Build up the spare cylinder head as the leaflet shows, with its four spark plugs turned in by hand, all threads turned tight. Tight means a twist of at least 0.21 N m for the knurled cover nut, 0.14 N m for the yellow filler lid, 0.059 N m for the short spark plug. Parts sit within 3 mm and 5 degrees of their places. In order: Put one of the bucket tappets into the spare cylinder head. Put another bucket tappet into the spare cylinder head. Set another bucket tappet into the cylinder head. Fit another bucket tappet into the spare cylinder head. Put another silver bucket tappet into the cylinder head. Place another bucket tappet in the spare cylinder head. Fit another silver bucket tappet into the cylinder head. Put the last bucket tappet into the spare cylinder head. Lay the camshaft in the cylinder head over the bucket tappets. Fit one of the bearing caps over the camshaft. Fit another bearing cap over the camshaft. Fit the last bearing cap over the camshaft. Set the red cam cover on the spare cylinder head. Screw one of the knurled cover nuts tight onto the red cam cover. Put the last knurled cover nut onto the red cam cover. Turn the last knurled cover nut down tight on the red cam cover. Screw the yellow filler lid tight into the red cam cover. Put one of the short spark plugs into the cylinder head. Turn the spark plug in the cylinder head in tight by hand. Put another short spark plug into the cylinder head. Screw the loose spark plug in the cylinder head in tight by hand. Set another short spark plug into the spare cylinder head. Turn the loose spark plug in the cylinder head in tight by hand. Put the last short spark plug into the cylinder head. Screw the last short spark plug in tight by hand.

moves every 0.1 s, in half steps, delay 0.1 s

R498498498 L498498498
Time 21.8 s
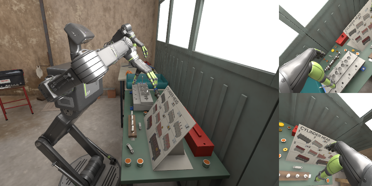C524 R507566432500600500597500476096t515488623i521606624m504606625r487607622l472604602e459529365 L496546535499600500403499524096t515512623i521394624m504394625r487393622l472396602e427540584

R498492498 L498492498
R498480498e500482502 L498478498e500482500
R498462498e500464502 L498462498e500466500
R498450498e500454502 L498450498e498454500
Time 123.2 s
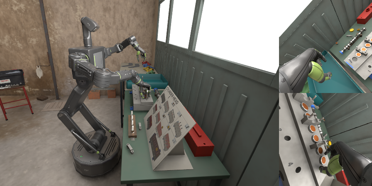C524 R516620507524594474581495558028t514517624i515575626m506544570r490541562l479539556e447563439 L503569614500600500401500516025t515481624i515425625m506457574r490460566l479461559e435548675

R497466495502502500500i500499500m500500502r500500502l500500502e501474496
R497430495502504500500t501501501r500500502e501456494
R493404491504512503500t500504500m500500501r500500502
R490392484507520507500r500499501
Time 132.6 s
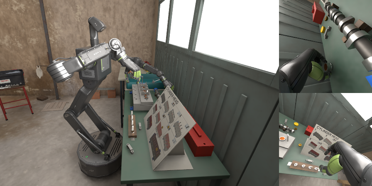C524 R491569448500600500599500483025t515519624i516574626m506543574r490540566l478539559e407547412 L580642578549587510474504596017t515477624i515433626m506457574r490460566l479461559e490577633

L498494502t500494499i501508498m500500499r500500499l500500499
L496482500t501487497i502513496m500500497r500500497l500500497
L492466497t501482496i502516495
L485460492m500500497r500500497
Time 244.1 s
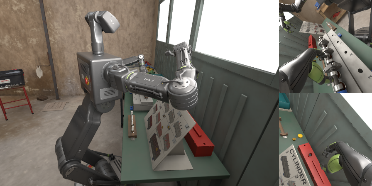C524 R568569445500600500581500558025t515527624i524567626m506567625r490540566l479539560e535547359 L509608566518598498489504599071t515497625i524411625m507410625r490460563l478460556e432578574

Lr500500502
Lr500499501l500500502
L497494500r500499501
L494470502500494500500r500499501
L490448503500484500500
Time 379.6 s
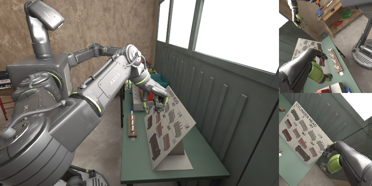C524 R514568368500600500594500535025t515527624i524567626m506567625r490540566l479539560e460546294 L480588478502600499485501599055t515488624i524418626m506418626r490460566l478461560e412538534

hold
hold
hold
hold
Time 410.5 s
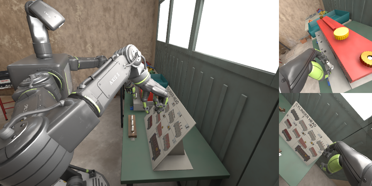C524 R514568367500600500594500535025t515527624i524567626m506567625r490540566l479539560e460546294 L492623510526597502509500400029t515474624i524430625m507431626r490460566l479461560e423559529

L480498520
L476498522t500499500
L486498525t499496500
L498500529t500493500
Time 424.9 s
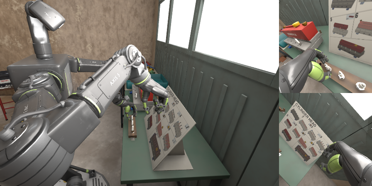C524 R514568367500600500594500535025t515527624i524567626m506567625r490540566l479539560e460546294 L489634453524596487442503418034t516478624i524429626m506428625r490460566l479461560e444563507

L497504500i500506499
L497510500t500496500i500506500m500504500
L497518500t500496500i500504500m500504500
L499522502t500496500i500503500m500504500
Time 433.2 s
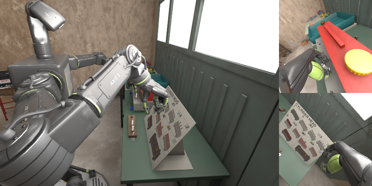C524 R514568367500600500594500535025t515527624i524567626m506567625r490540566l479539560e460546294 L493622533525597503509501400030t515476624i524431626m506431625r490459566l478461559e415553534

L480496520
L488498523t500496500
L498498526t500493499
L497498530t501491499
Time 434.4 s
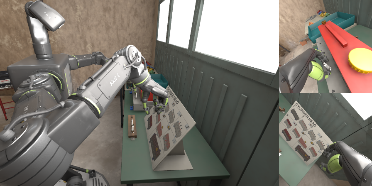C524 R514569367500600500594500535025t515527624i524567626m506567625r490540566l479539560e460546294 L492622533526597503509501400029t515475624i524431626m506431625r490460566l479461560e414553535

L477498520
L484498525
L496500529t499494500
L497500530t501491500
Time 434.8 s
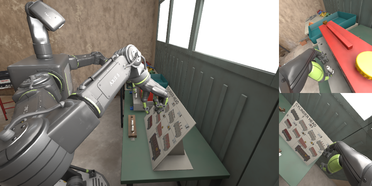C524 R514568367500600500594500535025t515527624i524567626m506567625r490540566l479539560e460546294 L489621536526597502509500400036t515482625i524431626m506431625r490460566l479461560e411553536

L486500532t504489499
L479498504t506490499
L481498448t503497500e507496498
L504496428t500502500
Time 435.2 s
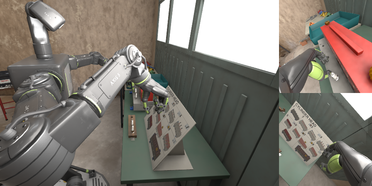C524 R515569368500600500594500535025t515527624i524567626m506567625r490540566l479539560e460546294 L487622541526597503509500400027t515473624i524431626m506431625r490460566l479461560e407553537

L535498467
L538500509t499503500
L508500519
L481498518
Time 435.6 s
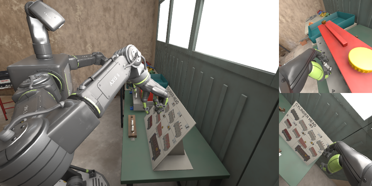C524 R514569367500600500594500535025t515527624i524567626m506567625r490540566l479539560e460546294 L492622533526597503509501400029t515475624i524431626m506431625r490460566l479461560e414553534

L476498522
L484498525
L497498528t499493499
L498498529t501491499
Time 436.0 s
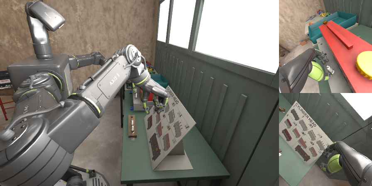C524 R514568367500600500594500535025t515527624i524567626m506567625r490540566l479539560e460546294 L489622536526597502509500400036t514482625i524431626m506431625r490460566l479461560e410553536

L486498532t504490499
L479498504t506491499e485492506
L483500447t502498500e507494498
L506496429t501502501e532498487
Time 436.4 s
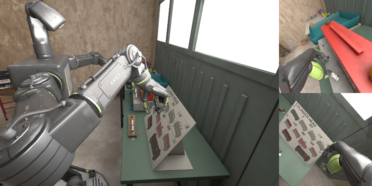C524 R515568368500600500594500535025t515527624i524567626m506567625r490540566l479539560e460546294 L487622541526597502509500400027t515473624i524431626m506431625r490460566l479461560e407553537

L534498468t500504501
L540498507
L508500519
L481498518
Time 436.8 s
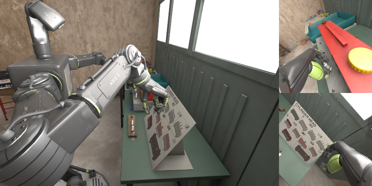C524 R514569367500600500594500535025t515527624i524567626m506567625r490540566l479539560e460546294 L492622533526597503509501400029t515475625i524431626m506431625r490460566l479461560e414553534

L477498520
L485498524t498496499
L497498528t498493499
L496498532t499490499
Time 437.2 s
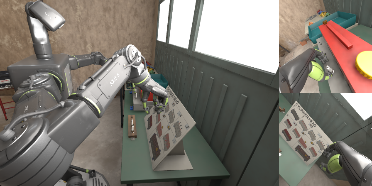C524 R514568367500600500594500535025t515527624i524567626m506567625r490540566l479539560e460546294 L489622536526597502509500400037t515483625i524431626m506431625r490460566l479461560e411553536

L484498535t503487498
L478500509t506487498
L484500448t503497500e507496498
L493496422t501502501e528494489
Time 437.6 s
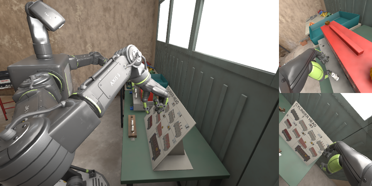C524 R515568368500600500594500535025t515527624i524567626m506567625r490540566l479539560e460546294 L487622541526597502509500400027t514473624i524431626m506431625r490460566l479461560e407553537

L499496452t500504501e522498491
hold
Lt500502500
hold
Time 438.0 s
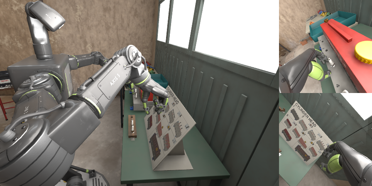C524 R514569367500600500594500535025t515527624i524567626m506567625r490540566l479539560e460546294 L486622530526597503509501400029t515475624i524431626m506431625r490460566l479461560e411553536

L496498502
L499498502
L523498510
L544498518
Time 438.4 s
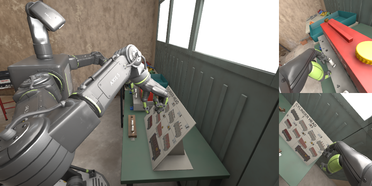C524 R514568368500600500594500535025t515527624i524567626m506567625r490540566l479539560e460546294 L486622531526597503509500400030t515476624i524431626m506431625r490460566l479461560e411553536

L526498519
L492498517
L478496519
L479496522
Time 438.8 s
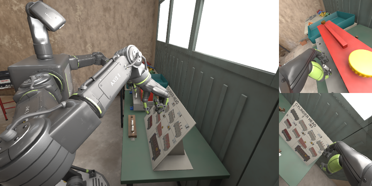C524 R515569367500600500594500535025t515527624i524567626m506567625r490540566l479539560e460546294 L491622534525597502509500400032t516478625i524431626m506431625r490460566l479461560e413553535

L491498526t499494499
L500498530t499492499
L492498531t502489499
L479498524t505488499
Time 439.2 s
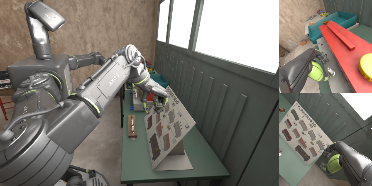C524 R514568367500600500594500535025t515527624i524567626m506567625r490540566l479539560e460546294 L489622538526597502508500400037t511483625i524431626m506431625r490460566l479461560e410553536

L481500476t504494500e496494502
L491498428t501501500e526498489
L519496444t500504501e540500483
L543498493
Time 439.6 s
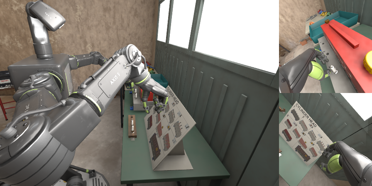C524 R514568368500600500594500535025t515527624i524567626m506567625r490540566l479539560e460546294 L486622534526597503509500400026t515472624i524431626m506431625r490460566l479461560e409553537

L527498518t500502500
L491500518
L477498518
L479498522
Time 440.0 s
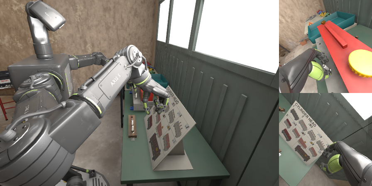C524 R515569367500600500594500535025t515527624i524567626m506567625r490540566l479539560e460546294 L491622534526597503509500400032t516478625i524431626m506431625r490460566l479461560e413553535

L491498526t499495499
L500498530t499492499
L493498532t502490499
L480498527t505489499
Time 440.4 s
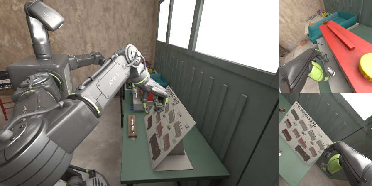C524 R514568367500600500594500535025t515527624i524567626m506567625r490540566l479539560e460546294 L489622538525597502509500400036t510482624i524431626m506431625r490460566l479461560e410553536

L480500477t505494500
L490498427t501500500e524494491
L521496443t500503501e540494483
L543496493
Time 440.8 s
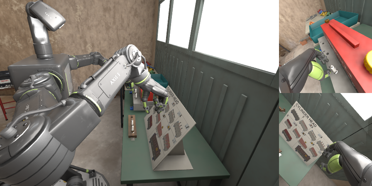C524 R514568368500600500594500535025t515527624i524567626m506567625r490540566l479539560e460546294 L486622534526597502509500400026t516472624i524431626m506431625r490460566l479461560e409553537

L527500518
L493500520t500501500
L476498519
L478498523
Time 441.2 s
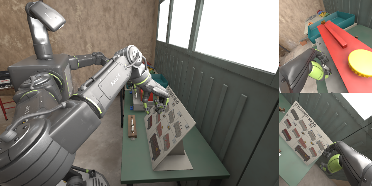C524 R515569367500600500594500535025t515527624i524567626m506567625r490540566l479539560e460546294 L491622534526597503509500400032t516478625i524431626m506431625r490460566l479461560e413553535

L491498526t499495499
L500498530t499492499
L492500531t502489499
L478500526t505487499
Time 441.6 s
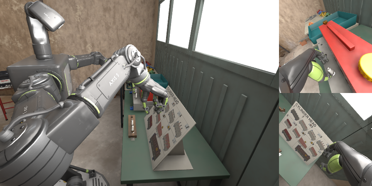C524 R514568367500600500594500535025t515527624i524567626m506567625r490540566l479539560e460546294 L489622538525597502509500400038t510483625i524431626m506431625r490460566l479461560e410553536

L480500477t505492499
L491498428t501500500e522500491
L521496446t500504501e540498483
L543496493e542496481
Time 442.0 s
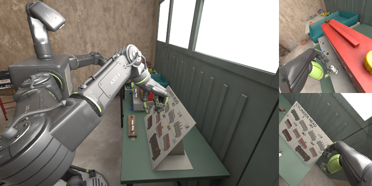C524 R514568368500600500594500535025t515527624i524567626m506567625r490540566l479539560e460546294 L486623537526597502509500400025t515471624i524431626m506431625r490460566l479461560e409553537

L526498515t500503500e516500492
L492498517
L477498520
L478498523
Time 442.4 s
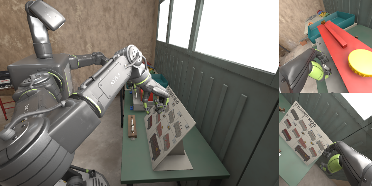C524 R515569367500600500594500535025t515527624i524567626m506567625r490540566l479539560e460546293 L491622534526597503509500400032t516478625i524431626m506431625r490460566l479461560e413553535

L491498526t499494500
L501498528t500491499
L492500531t502489499
L478500526t506487499
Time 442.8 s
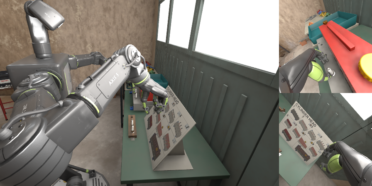C524 R514568367500600500594500535025t515527624i524567626m506567625r490540566l479539560e460546293 L489622538526597502509500400038t510483625i524431626m506431625r490460566l479461560e410553536

L480500477t505493499
L490498427t501501500e520496493
L495498434
L498496473t499504501
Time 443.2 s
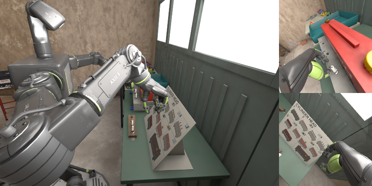C524 R514568368500600500594500535025t515527624i524567626m506567625r490540566l479539560e460546294 L486623534526597502509500400026t516471624i524431626m506431625r490460566l479461560e409553537

L498496496
hold
hold
hold
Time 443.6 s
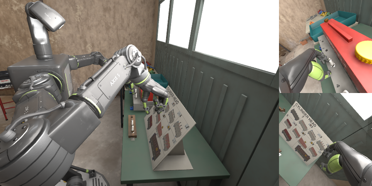C524 R514568367500600500594500535025t515527624i524567626m506567625r490540566l479539560e460547294 L486622531526597503509501400030t515475625i524431626m506431625r490460566l479461560e411553536

hold
L497498500
hold
hold
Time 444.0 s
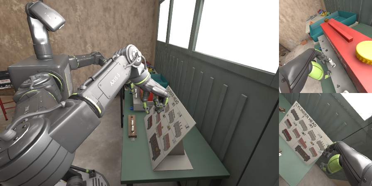C524 R514568367500600500594500535025t515527624i524567626m506567625r490540566l479539560e460547294 L486622531526597503509500400030t515476625i524431626m506431625r490460566l479461560e410553536

L524500511
L544498521
L523498520
L491498516
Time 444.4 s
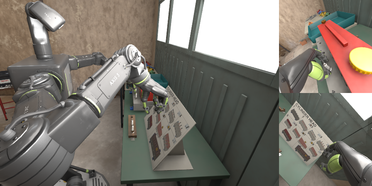C524 R514568367500600500594500535025t515527624i524567626m506567625r490540566l479539560e460547294 L492622534526597503509500400030t515476625i524431626m506431625r490460566l479461560e414554535

L478496519
L480498523
L492498527t500494499
L500498530t501492498
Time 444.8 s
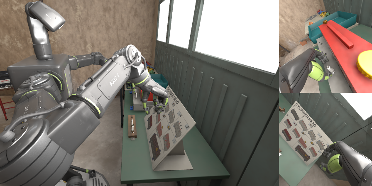C524 R514568367500600500594500535025t515527624i524567626m506567625r490540566l479539560e460547294 L489622536526597502509500400036t514482625i524431626m506431625r490460566l479461560e411554536

L490498530t503490498
L478498519t505491499
L480498470t502498500e496492502
L495498426t501502501
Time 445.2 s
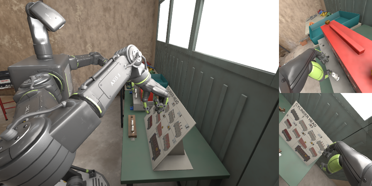C524 R515569368500600500594500535025t515527624i524567626m506567625r490540566l479539560e460547294 L486623541526597503509500400026t515472623i524431626m506431625r490460566l479461560e407554538

L524496448
L541500496t500503501
L522498517
L491498518
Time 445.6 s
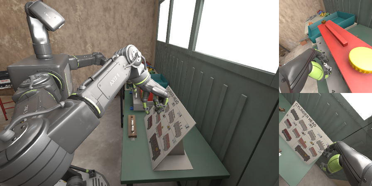C524 R514569367500600500594500535025t515527624i524567626m506567625r490540566l479539560e460546294 L492622533526597503509501400029t515475625i524431626m506431625r490460566l479461560e414554535

L477498520
L480498523
L491498526t498494499
L500498530t499491498
